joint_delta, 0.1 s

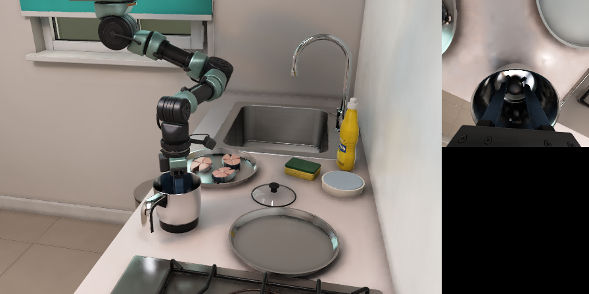R joints -10 68 97 109 -67 -91 55, 312 -284 54, 0 0 -100, 42 -91 0, 37. Torso joints 679. Camera 606 -1124 603, -20 89 -41, 98 22 -1

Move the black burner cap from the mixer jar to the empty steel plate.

R505528450525456457487490
